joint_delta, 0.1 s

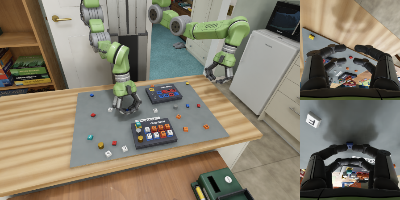R joints -15 -6 48 66 147 109 50, 565 -64 28, 29 11 -95, -34 94 0, 9, tips 19 -12 131, 18 12 131, -18 6 130, -18 -6 129. L joints 31 -14 82 39 144 136 -45, 484 372 99, 13 -20 -97, 84 54 0, 17, tips 18 17 131, 18 -16 130, -18 -16 130, -18 16 130. Torso joints 731. Base. Camera 1118 -107 546, -76 18 -63, 20 98 4

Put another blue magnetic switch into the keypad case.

R468495519510467535527491t500506496i500491496m500496498r500504498 Lt500500500i500500500m500500500r500500500 B500500500
